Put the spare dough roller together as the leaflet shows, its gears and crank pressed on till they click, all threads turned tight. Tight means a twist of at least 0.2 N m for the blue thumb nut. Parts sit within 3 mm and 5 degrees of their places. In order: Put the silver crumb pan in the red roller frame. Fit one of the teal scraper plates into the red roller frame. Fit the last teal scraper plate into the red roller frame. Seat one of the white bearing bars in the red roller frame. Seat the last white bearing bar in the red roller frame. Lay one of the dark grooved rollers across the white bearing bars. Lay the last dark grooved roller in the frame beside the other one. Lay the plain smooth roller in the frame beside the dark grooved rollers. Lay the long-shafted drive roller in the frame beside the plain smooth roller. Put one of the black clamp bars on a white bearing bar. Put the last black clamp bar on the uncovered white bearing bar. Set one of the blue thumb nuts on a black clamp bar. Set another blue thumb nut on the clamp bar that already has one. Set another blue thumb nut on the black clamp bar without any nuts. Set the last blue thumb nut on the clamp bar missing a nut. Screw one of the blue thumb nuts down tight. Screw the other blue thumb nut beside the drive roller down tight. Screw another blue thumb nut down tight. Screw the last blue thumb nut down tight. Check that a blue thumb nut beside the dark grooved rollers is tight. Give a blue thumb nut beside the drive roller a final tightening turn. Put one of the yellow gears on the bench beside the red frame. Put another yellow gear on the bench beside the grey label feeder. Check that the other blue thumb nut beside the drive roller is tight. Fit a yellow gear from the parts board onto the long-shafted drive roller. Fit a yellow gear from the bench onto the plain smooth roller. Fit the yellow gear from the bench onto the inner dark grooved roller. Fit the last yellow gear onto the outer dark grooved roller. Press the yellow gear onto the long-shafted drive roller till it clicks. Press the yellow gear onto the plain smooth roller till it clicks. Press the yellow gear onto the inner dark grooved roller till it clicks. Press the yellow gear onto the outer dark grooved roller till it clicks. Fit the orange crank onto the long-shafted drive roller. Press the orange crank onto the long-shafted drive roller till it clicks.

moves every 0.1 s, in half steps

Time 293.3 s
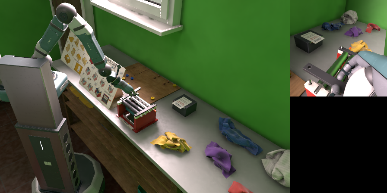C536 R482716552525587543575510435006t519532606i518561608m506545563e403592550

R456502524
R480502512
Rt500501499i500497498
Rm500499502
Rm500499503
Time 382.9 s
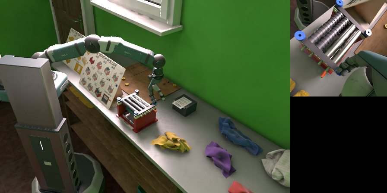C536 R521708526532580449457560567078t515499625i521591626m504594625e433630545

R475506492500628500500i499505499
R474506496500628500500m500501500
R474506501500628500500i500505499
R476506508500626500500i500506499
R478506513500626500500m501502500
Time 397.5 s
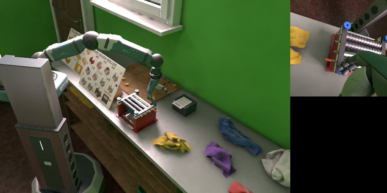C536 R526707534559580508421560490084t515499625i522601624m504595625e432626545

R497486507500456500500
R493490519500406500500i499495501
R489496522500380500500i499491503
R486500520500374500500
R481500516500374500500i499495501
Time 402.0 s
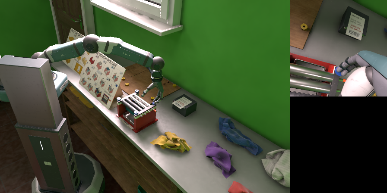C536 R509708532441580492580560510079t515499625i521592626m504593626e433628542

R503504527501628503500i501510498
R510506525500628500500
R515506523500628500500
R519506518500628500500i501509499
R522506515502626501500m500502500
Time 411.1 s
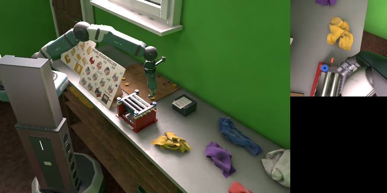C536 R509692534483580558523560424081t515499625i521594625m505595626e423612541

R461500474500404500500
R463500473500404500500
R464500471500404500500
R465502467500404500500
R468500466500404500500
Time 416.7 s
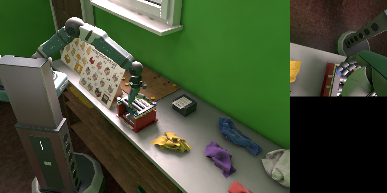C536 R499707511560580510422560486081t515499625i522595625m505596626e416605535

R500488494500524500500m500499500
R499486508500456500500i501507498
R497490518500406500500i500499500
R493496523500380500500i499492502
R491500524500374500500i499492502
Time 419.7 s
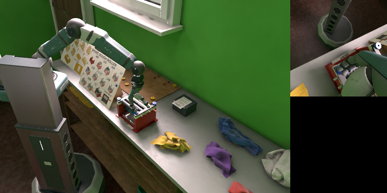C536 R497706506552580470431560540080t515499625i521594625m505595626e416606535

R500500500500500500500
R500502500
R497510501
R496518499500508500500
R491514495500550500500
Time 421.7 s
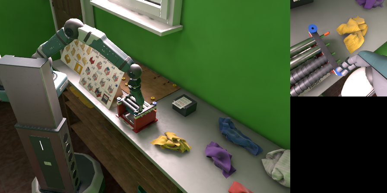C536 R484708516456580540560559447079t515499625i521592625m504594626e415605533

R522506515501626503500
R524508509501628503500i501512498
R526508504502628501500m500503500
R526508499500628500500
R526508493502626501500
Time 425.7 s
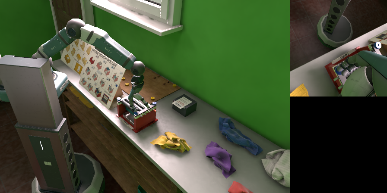C536 R497706506552580469432560541080t515499625i521595625m504594625e416606535

hold
hold
R500508500
R499516497500508500500
R492514493500550500500
R486508486500596500500
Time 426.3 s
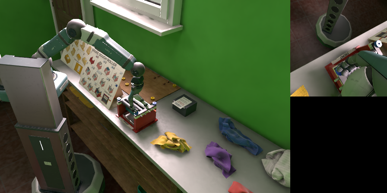C536 R496708505548580464436560548079t515499625i521592626m504594625e417607535

R480506486500620500500i500503500
R476506491500626500500i500504500m500501500
R474506496500628500500i500505499
R474506501500628500500i500506499m500502500
R476506508500628500500i500508499
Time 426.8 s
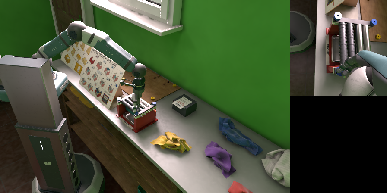C536 R488708502490580441513560579078t515499625i521590626m504593625e418609534

R478504513500628500500i501508499
R481504516500628500500i501509499
R485506522500628500500i501510499m500503501
R491506524500628500500
R496506526500626500500i501511498
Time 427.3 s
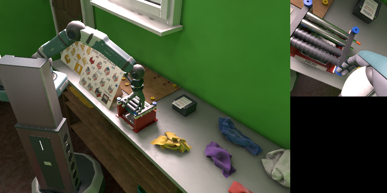C536 R482708508445580477574560530078t515499625i521591626m504594625e417608532

R503506527500626500500
R510506525500628500500i501511498m500503500
R515506523502628501500i501512498
R518506520501628503500
R522506515501628503500
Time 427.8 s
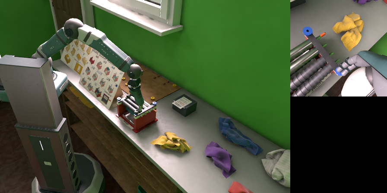C536 R484708516456580540560560447080t515499625i521593626m504594626e415605533

R526508510502626501500i501511497
R526508504500626500500i501512497
R527508498502628501500
R526508493501628503500
R524508488501628503500
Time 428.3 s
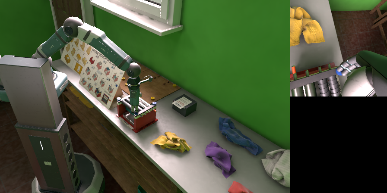C536 R494708518523580556470560426081t515499625i521594625m504595626e414604535

R518508481500626500500
R515508478500628500500m500501499
R509508476500628500500i502510498
R505506476502620501500
R500496483500578500500m500499500
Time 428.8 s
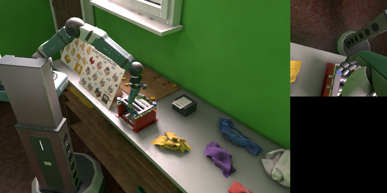C536 R499708510560580505421560494081t515499625i521595625m504596625e416605535

R498486495500524500500i501510498
R497486507500456500500m500498501
R499490519500404500500i499497501
R495496524500380500500i499492502
R489500524500376500500i499491502
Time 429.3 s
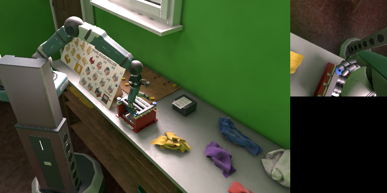C536 R498705514553580529430560462083t515499625i522600624m504594626e414604535

R484500519500374500500
R481500516500372500500
R479500511500374500500
R474500505500374500500
R475498499500374500500
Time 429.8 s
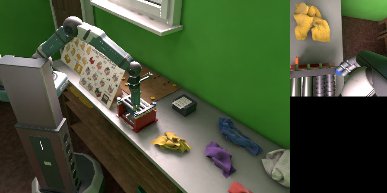C536 R491706518497580560503560420080t515499625i521595625m504594626e414603534

R474500494500374500500
R476500491500374500500
R480500486500374500500
R484500481500374500500
R487500478500374500500
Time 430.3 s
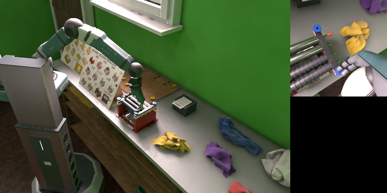C536 R483706514445580524573560468080t515499625i521595625m504594626e415605533

R494500476500374500500
R499500474500374500500
R506500474500374500500
R511500476500374500500
R516500481500374500500
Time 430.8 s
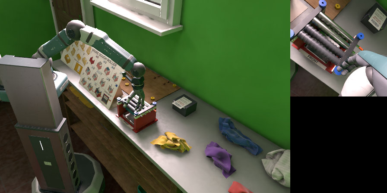C536 R484705505455580461561560552080t515499625i521595625m504594626e417607533

R518500486500374500500
R521500489500374500500
R524500494500374500500
R524502499500374500500
R524502505500374500500
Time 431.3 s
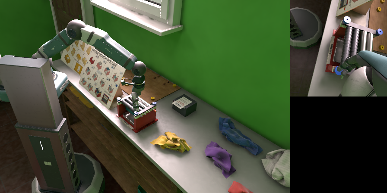C536 R491706502509580440488560579080t515499625i521595625m504594626e417607534

R524504511500374500500
R520504514500382500500
R513502511500424500500
R505500504500470500500
hold
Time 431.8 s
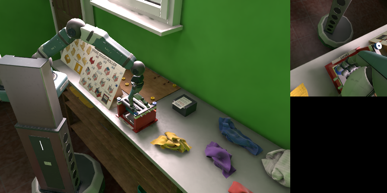C536 R497706506552580470431560540080t515499625i521595625m504594626e416606535

hold
R500512500500500500500
R498522499500508500500
R490518494500550500500
R484510487500596500500
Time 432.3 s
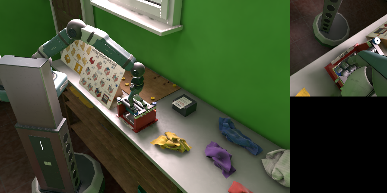C536 R496708505544580459441560554077t515499625i521590626m504593625e417607535

R480508486500620500500m500502500
R476508489500626500500i500506499
R476508495500628500500i500507499m500503500
R474506501500628500500i500508499
R476506506500628500500
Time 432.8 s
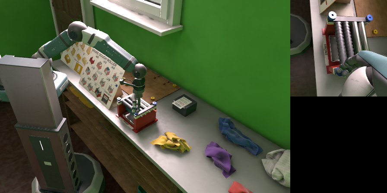C536 R487708503483580442522560577078t515499625i521590626m504593625e418609534

R477506510500628500500i501509499m501504500
R481508516500628500500i501510499
R485508522500626500500i501510498
R491508524500626500500i500511498
R494508526500628500500
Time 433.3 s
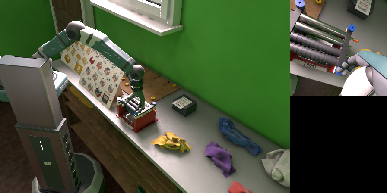C536 R482708509441580490579560514078t515499625i521591626m504594625e417608532

R503508527500628500500i500512498m500504501
R507508526501628503500i500513498
R515506523501628503500
R518508520501628503500i501513497
R522508515500628500500i501513497
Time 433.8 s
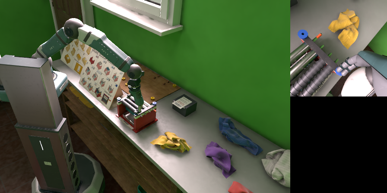C536 R486708517465580549547560435080t515499625i521593625m504594626e415605533

R524508509502628501500
R526508504501626503500
R527510498501626503500
R525510490501628503500i501512498
R522510487502628501500
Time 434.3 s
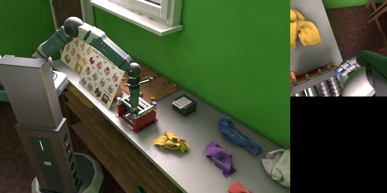C536 R494708518523580556470560426080t515499625i521594625m504595626e414604534

R518510481502628501500
R515510478502628501500i501512497m500503499
R509510476501628503500m500502499
R505508476502618501500
R499498485500578500500
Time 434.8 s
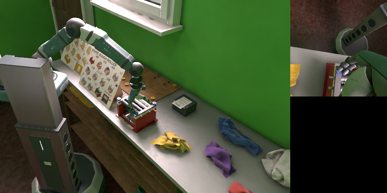C536 R499708510560580501420560499082t515499625i521595625m504596625e416605535

R498488495500524500500
R499488508500458500500m500499500
R499492519500406500500i500501500m500498500
R493496523500380500500i499492502
R489498522500374500500i499490503
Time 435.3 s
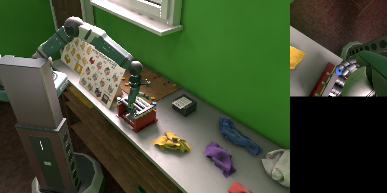C536 R497706514549580535434560454084t515499625i521601624m504595625e414604535

R484500519500374500500i499492502
R481500516500374500500i500496501
R477500510500374500500i500498500
R474500505500374500500
R474500501500374500500
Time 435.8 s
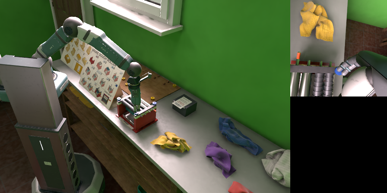C536 R489706518490580560512560421081t515499625i521594626m504595625e414604534

R475500497500374500500
R478500489500374500500
R481500484500374500500
R484500481500374500500
R487500478500374500500
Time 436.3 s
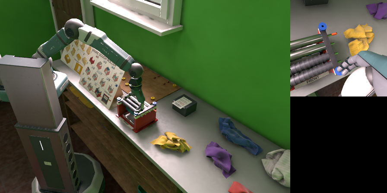C536 R483706513442580517576560477081t515499625i521594625m504595625e415605533

R492500476500374500500
R499500474500374500500
R505500476500374500500
R511498476500374500500
R516500481500374500500
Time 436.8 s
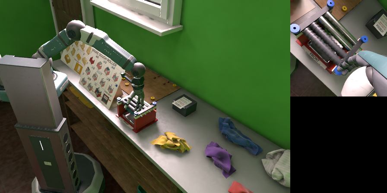C536 R484706505459580456554560559081t515499625i521594625m504595625e417607533

R519500484500374500500
R521500489500374500500
R524500494500374500500
R523502501500374500500
R524504505500374500500
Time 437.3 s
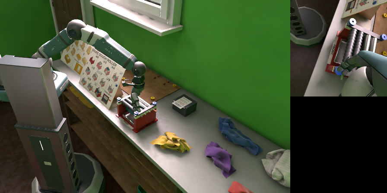C536 R492706502522580444471560574081t515499625i521594625m504595625e417607534

R524504511500374500500
R520504514500382500500
R513502511500424500500
R505500504500470500500
hold
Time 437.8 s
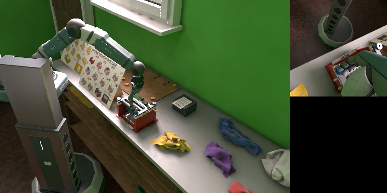C536 R497707506552580470431560539081t515499625i521594625m504595625e417606535

hold
R500510500
R498518499500508500500
R492516493500550500500
R486510486500596500500
R480508486500622500500
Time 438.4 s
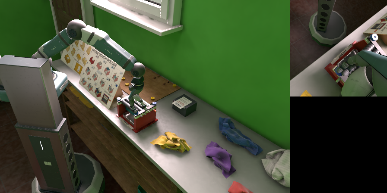C536 R496709504544580459441560554078t515499625i521590626m504594625e418608535

R476508489500626500500i501505499m500500501
R474508494500628500500i501507499
R474508501500628500500m500501501
R476510506500628500500i501508499
R477510510500628500500i501509499m499503501
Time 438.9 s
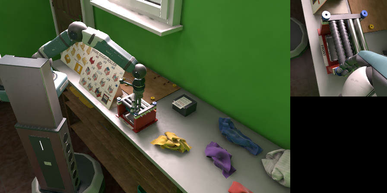C536 R487709503477580445530560574077t515499625i521590626m504593625e419609533

R479512515500628500500i501510499
R484512519500628500500
R489512524500626500500i501511499
R494514526502628501500i501512498m499504501
R501514526501628503500i501513498
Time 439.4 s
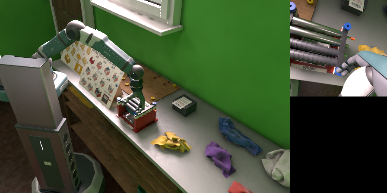C536 R482709510441581496580559504077t515499625i521590626m504592626e417607532

R506514524501628503500i501514497m499505500
R511516521501628503500i502515497
R515516521501628503500i502516497m499506500
R519516516503626503500i502517496m499507500
R524516511503628503500i502518496
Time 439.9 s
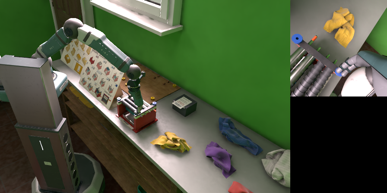C536 R487709517472581552540559430077t515499625i521590626m503593625e415605533

R526516506503628503500i502518496m500507500
R525516501503628503500i502519496
R526516495503628503500m501507501
R523518492503628503500i501518496
R520518486501626503500
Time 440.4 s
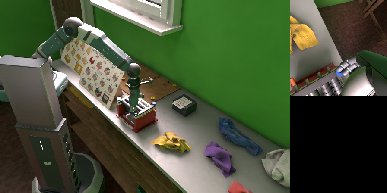C536 R495708516535580549455560435081t515499625i522594625m503596624e415604534

R515520482501626503500i501517496m501504502
R511520478500628500500i500517496m501503502
R506520479500620500500
R505520487500580500500i500517496
R504520495m501503501
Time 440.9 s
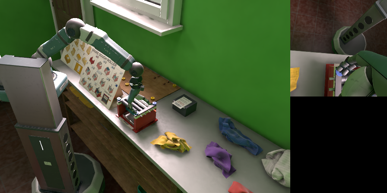C536 R498708510560580501420560499081t515499625i522594625m504596625e416606535

Ri499517496
Rm500502501
R502516501
R501498503499494497500
R499478508499482497500i498516496m500501501
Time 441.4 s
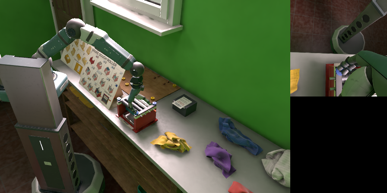C536 R499707509559581499419559502086t515499625i521603624m504598626e416606535

R494476521499454497500m500499500
R487484534499426497500i500495501m500497499
R483496538501410498500i501488503
R481500538500404500500i501487503
R477502536500404500500i500491502
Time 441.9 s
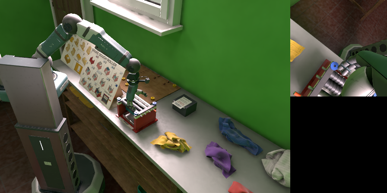C536 R494705519546580538438560450082t515499625i521598625m504595626e412601537

R473502537500404500500
R470500533500404500500
R469500531500404500500i500499500
R468500526500404500500
R467502524500404500500
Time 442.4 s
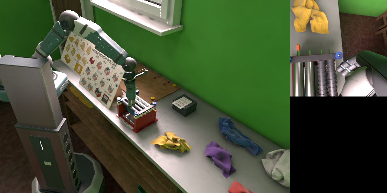C536 R485705528502580560497560420080t515499625i521594626m504595626e409598539

R467502519500404500500
R466500517500404500500
R467500513500404500500
R469500509500402500500
R470502506500404500500
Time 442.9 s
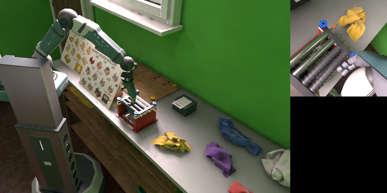C536 R474705531456580541559560446080t515499625i521594626m504595626e407596540

R471502504500404500500
R474500501500404500500
R477500499499404502500
R481502499499404502500
R484502498500404500500
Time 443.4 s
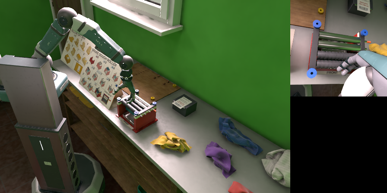C536 R468705530440580499580560502080t515499625i521594626m504595626e406595542

R488500498500404500500
R490500498500404500500
R494502500500404500500
R497502501500404500500
R499500502499404502500
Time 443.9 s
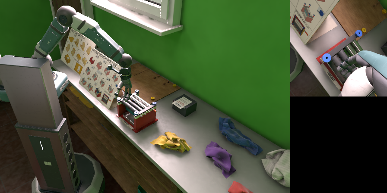C536 R467706528462580454551560561080t515499625i521594626m504595626e405594544

R500500504499404502500
R502500507500404500500
R503500510500404500500
R503500514500404500500
R504500517500404500500
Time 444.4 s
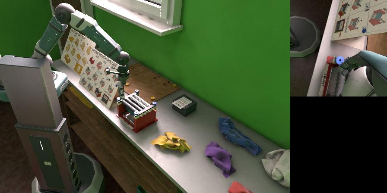C536 R470706530515580442480560577080t515499625i521594626m504595626e402592547

R503502520500404500500
R502500522500406500500
R501500526500406500500
R498500527500410500500
R498500523500426500500
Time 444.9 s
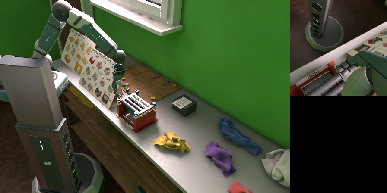C536 R471706536551580468433560543080t515499625i521594626m504595626e399589550

R495500518500446500500
R498502510500470500500
R499502504500488500500
R500500500
hold
R500500500
